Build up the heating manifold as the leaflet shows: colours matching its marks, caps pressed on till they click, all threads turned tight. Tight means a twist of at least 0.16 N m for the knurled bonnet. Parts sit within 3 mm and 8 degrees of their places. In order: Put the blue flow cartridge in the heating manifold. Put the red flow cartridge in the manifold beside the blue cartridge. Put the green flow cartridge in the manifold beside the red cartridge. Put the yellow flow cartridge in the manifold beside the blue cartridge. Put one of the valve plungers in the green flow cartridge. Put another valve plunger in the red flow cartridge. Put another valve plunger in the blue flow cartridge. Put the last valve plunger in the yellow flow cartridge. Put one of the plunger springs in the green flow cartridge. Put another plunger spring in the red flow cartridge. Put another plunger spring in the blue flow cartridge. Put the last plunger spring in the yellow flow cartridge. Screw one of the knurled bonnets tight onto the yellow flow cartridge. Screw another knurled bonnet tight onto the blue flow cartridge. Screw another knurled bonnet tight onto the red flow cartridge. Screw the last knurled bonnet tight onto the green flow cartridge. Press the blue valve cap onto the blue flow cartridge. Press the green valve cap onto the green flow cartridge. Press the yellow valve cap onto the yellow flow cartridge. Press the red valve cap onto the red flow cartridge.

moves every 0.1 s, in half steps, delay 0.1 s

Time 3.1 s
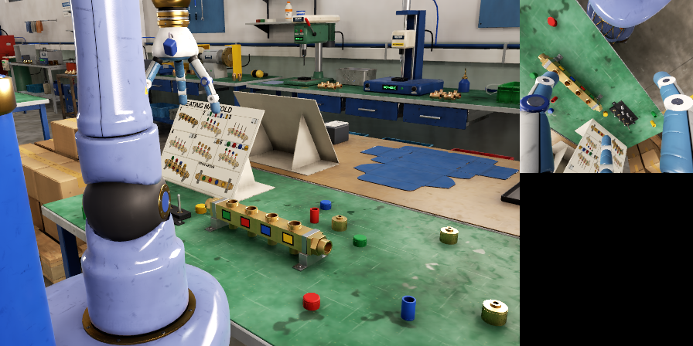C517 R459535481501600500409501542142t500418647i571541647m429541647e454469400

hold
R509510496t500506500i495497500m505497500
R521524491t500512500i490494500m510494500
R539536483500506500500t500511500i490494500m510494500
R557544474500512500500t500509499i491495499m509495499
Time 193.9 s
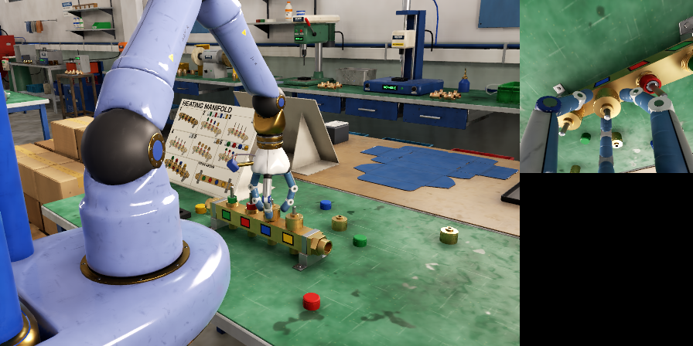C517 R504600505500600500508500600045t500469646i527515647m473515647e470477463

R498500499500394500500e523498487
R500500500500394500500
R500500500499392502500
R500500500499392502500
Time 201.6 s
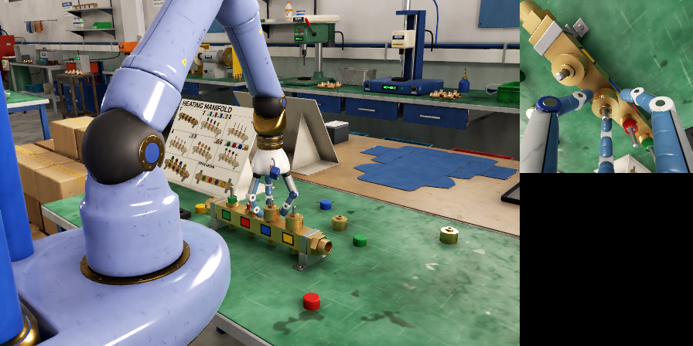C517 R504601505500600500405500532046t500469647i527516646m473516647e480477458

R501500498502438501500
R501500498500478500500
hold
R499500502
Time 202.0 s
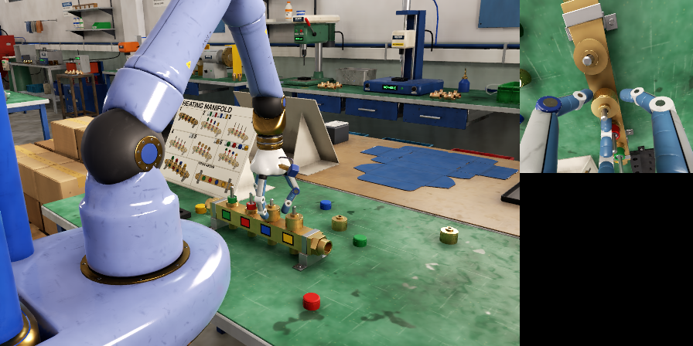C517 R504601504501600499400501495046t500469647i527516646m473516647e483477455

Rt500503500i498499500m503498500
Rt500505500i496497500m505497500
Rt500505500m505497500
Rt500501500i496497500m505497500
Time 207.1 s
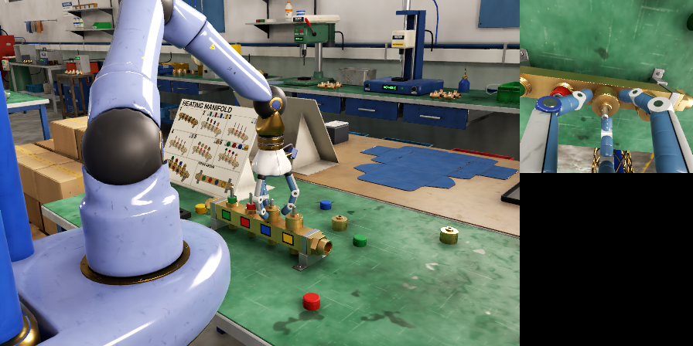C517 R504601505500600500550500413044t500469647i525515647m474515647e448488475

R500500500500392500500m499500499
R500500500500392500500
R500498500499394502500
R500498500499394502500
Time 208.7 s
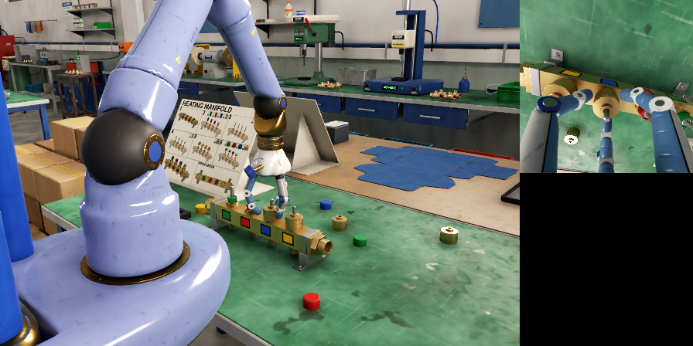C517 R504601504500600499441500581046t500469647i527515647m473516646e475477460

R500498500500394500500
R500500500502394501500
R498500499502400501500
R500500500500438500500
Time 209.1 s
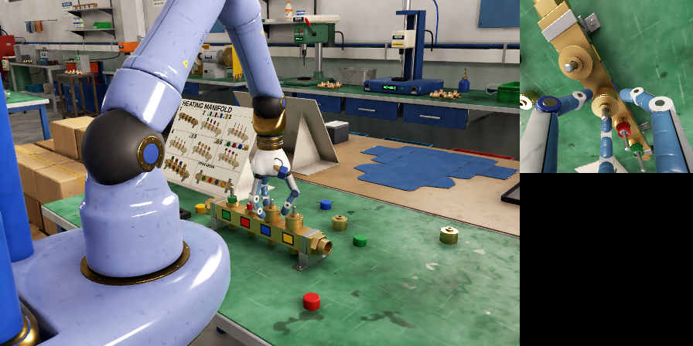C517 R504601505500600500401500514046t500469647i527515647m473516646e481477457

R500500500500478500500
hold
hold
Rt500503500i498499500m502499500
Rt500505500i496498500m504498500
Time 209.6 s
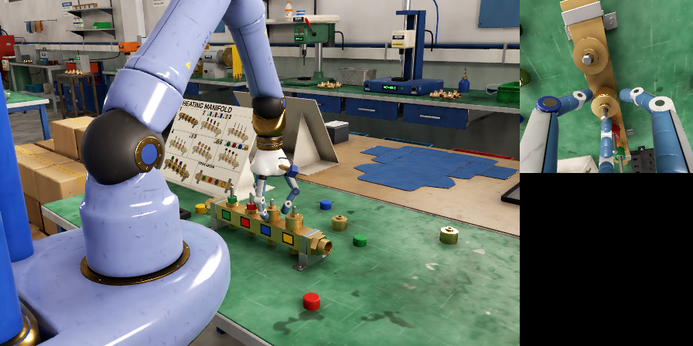C517 R504601505500600500400500495046t500469647i527515647m473516646e483477456

Rt500505500i496498500
Rt500501500i496498500m504498500
Rt500499500i496498500m504498500
Ri496498500m499500500
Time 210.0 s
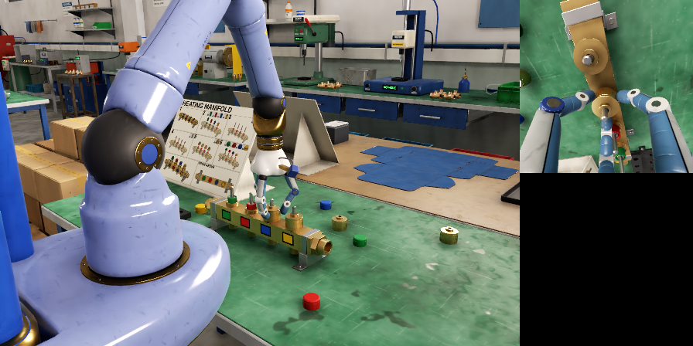C517 R504601505500600500400500495038t500472647i522513647m477514647e483477456

Ri496497500m499500500
Rt500506498i495497498m506496498
Rt500510497i490494495m512493496
Rm511494496
R500498500500504500500t500510496i489494494m512494495
R500498500500532500500
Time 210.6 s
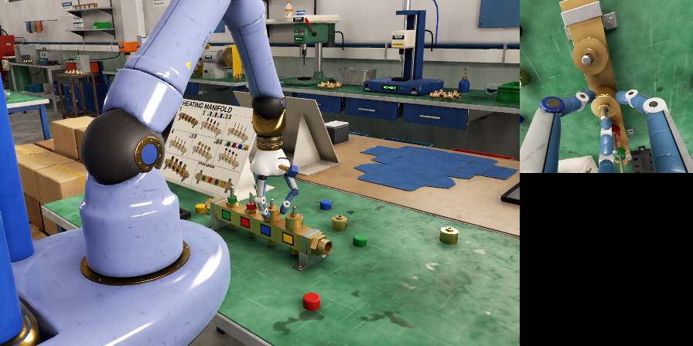C517 R504601505500600500400500496034t500473647i520512646m478513646e483477456

R500500500500566500500t500509497
R500498500498586499500i489494495m511492495
R501498498498596499500t500510496i487493494m512491494
R501498498500602500500t500511496i485492493m514490493e467500519
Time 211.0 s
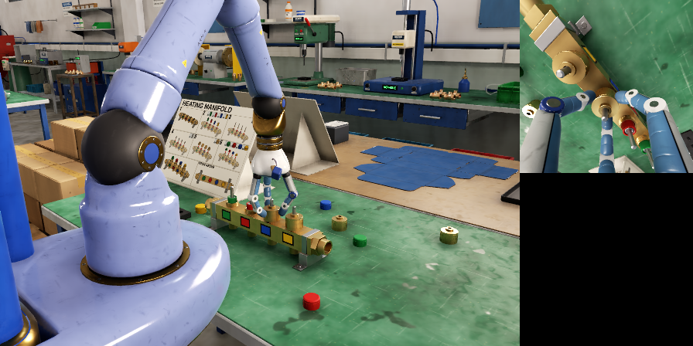C517 R504601505500600499411501545034t500474646i520511646m479514646e480477457

R501498498500604500500t500513495i484492492m515489492
R501498498498602499500
R502498496498602499500m515488492
R502498496500602500500
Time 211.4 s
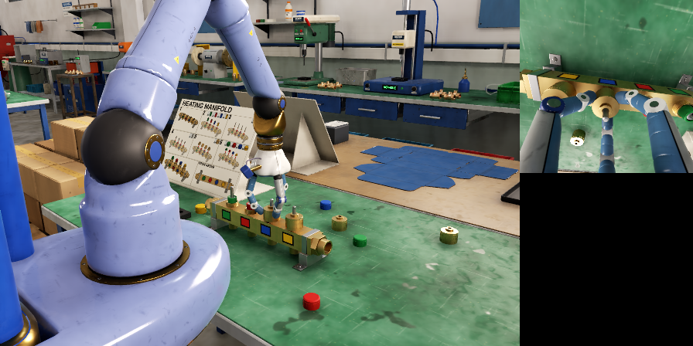C517 R504601505500600499468501595034t500475646i520512646m479514646e473477461

R502498496500602500500
R502498496500602500500
R500498496498602499500
R500498496498602499500
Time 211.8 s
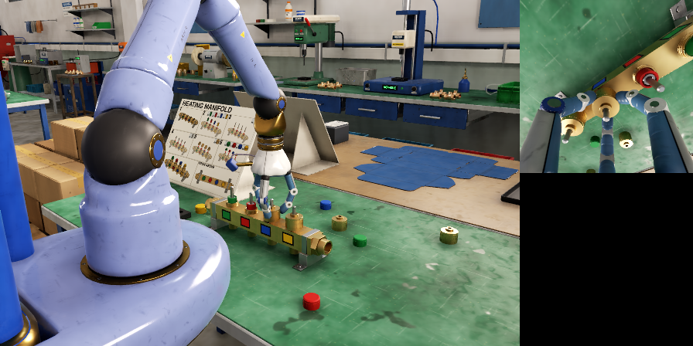C517 R504601505499600500542500591034t500475646i521512646m479514646e468478464

R500498496500604500500e465510518
R500498496500604500500
R500498496500602500500
R500498496498602499500
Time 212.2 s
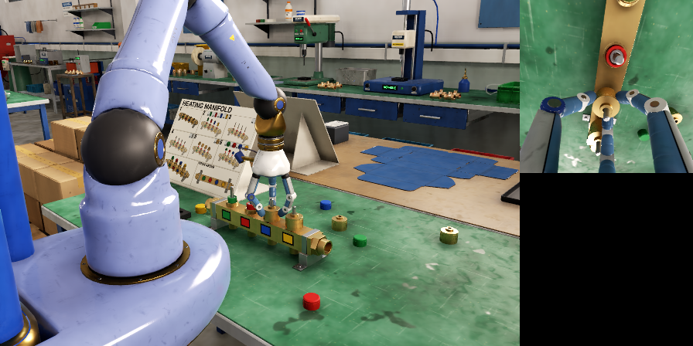C517 R504601505499600500594501535034t500475646i521512646m479514646e461480468

R500498496498602499500t500511496i482492492
R500498496500604500500
R500498496500604500500
R499498497500602500500e463520518
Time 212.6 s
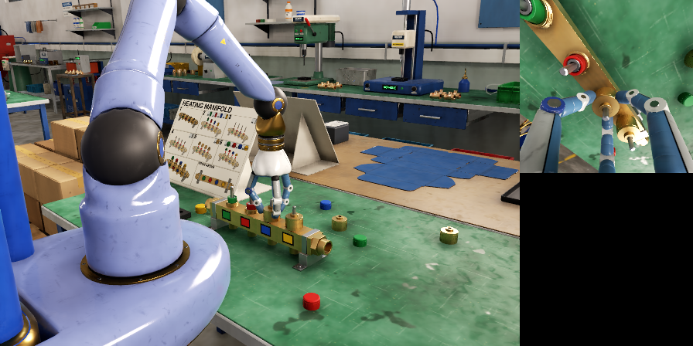C517 R504601505499600501591501459034t500474646i521512646m480514646e455483471

R497496496500602500500
R497498496498602499500
R498498499498598499500
R498496499500576500500
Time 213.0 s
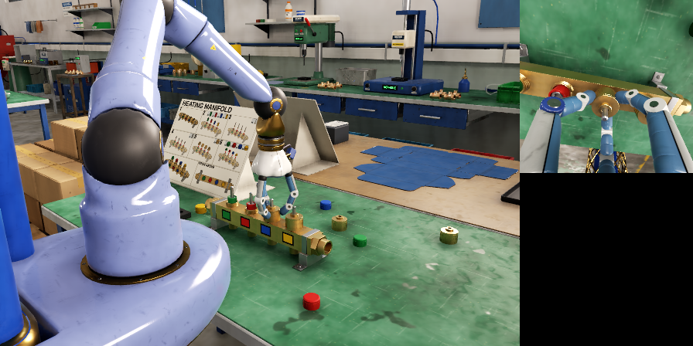C517 R504602505500600500538500407034t500474646i520511646m479513646e448488475

R498498499500552500500
R498498499500542500500t501511496i485494494m512490494
R498496499500540500500t501509497i488496495m509491495
R500496500500540500500t501510496i486495494m511490494
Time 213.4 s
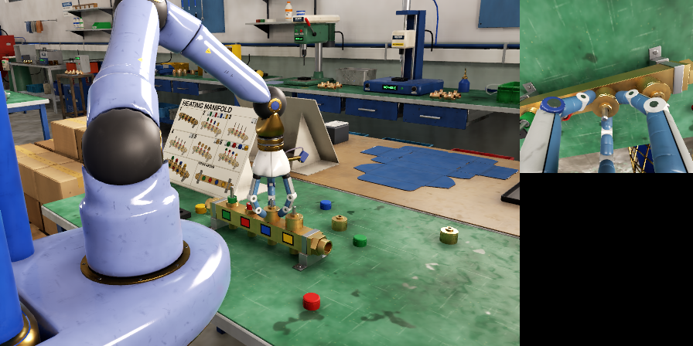C517 R504602505500600501497501400034t500474646i520512646m479513646e445490477

R500498500500538500500t501509497i487496495m509491495
R500498500500538500500t501510496i486495494m511490494e485514508
R500496500500540500500t501511496i484494493m513488493
R500496500500540500500t501512495i482494492m514487492
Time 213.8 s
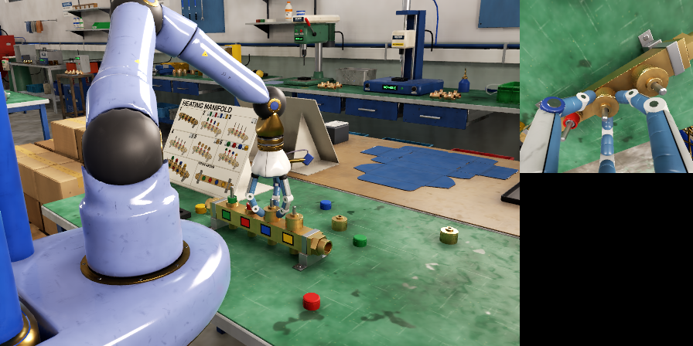C517 R504602505500600501468501405034t500474646i521511646m479514646e442493478

R500498500500538500500t501512495m513485492
R500498500500528500500t501512495i481496492
R500496500500518500500t501512495m512484492
R500500500500500500500
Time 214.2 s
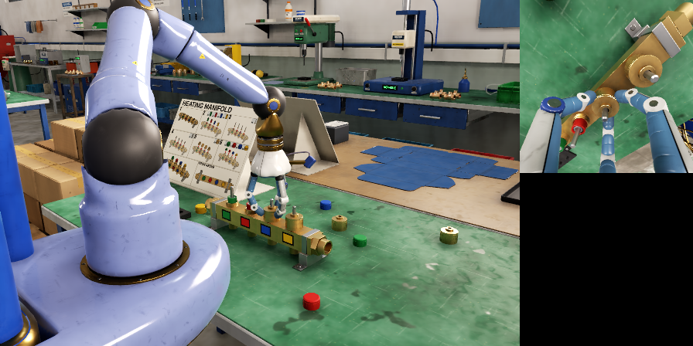C517 R504602505500600500447500415033t500475646i521510646m480515646e440495479

hold
Rt501511496i480497492m512483492
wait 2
R500498500t501510496i484495493m513488493
R500496500t500505498i492499497m505493497
R500494500t500499500i500501500m499500500
R500492500i501501500m499500500
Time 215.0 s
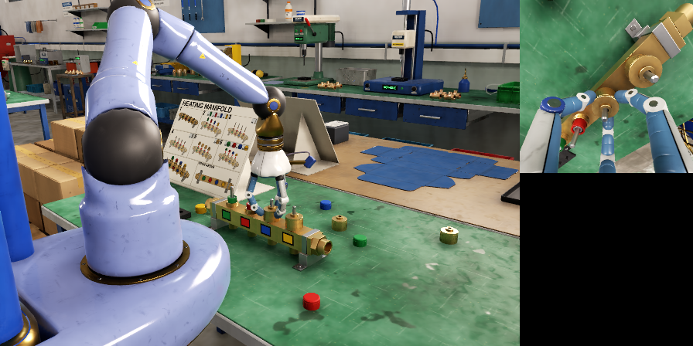C517 R504602504500600500449500414034t500474646i521510646m480515646e440494479

R500488500t500499500i501501500m499500500
R500482500500492500500t500498500i501501500m499501500
R500470500500456500500t500496500i503502500m497502500
R500458500500418500500t500494500i507505500m493502500
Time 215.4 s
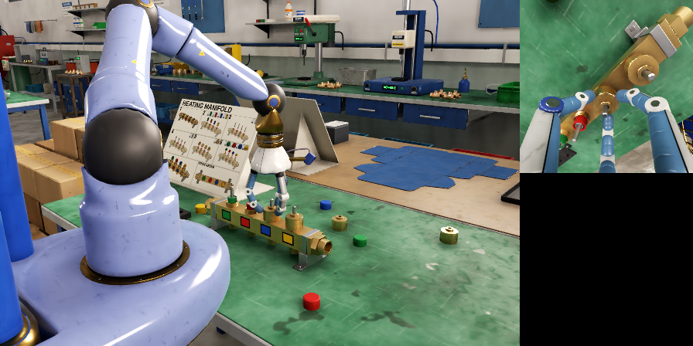C517 R504599505500600501450501413038t500472646i523512647m477516647e440493478

R504446502500400500500t500495500m494501500
R512440507500394500500e524458468
R533456518499394502500
R552480526497396501500m499500500
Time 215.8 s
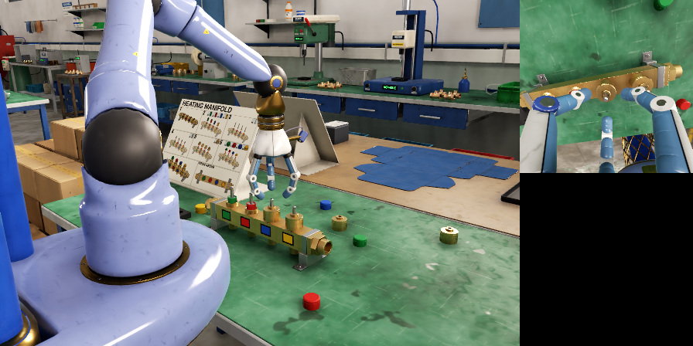C517 R505588505500600501518501402051t500466646i529516647m471518647e444483471

R564504533500396500500
R561518533500396500500
R561524533502396501500
R561528533502396501500e569534515
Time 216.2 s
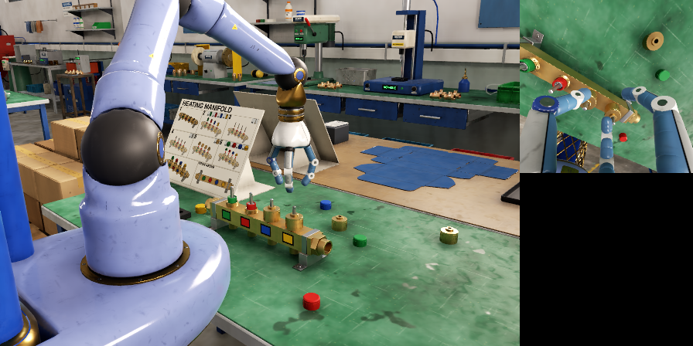C517 R518587512499600500583500444052t500466646i530517647m471518647e459485473

R562528532503396499500e566538513
R561528533503394499500e569540508
R561528533503394499500e571544504
R561530533503396499500e569550503
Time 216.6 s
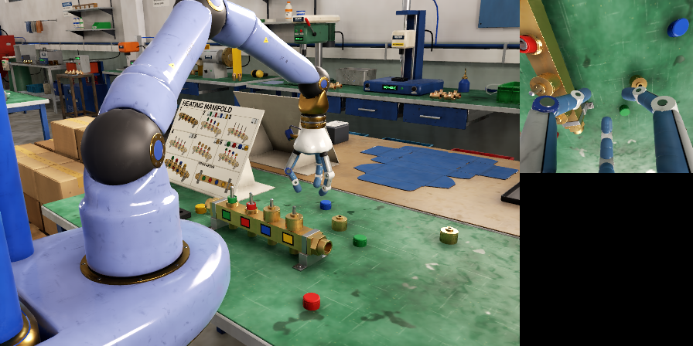C517 R531593519499600499598501520052t500466646i530517647m470518647e474494475

R560534532502396501500e567560502
R554536530502396501500
R542542523503394499500
R528542515504396500500
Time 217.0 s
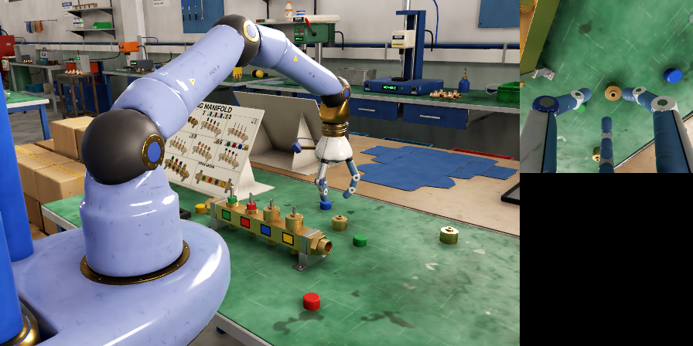C517 R544600526499600499555501584052t500466646i530517647m470518647e489507476

R514536508503396499500
R505526503503404499500
R501514503503440499500
R500506500500478500500
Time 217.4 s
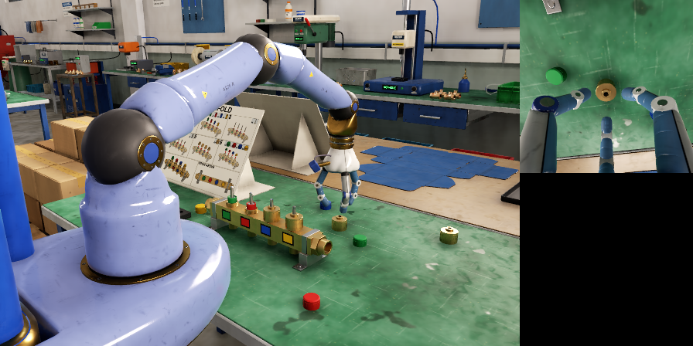C517 R549608528500600500481500598052t500466646i530517647m470518647e496514475

R498504499
hold
R500500500
hold
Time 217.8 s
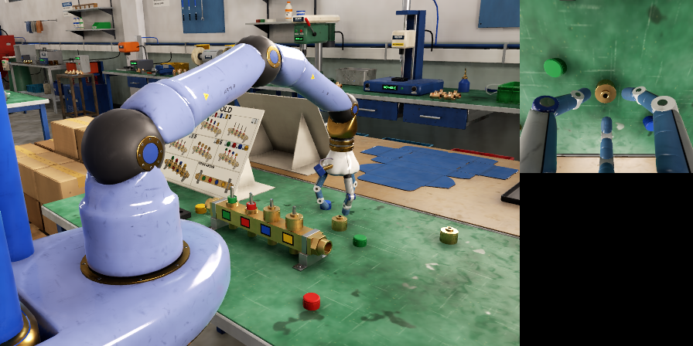C517 R549609528500600500472500596052t500466646i530517647m470518647e497515474

hold
R501508498t500502500i497499500m502498500
R501520498t500504500i495498500m504497500
R502530501t500504500m504497500
R502534501t500504500i496497500m504497500
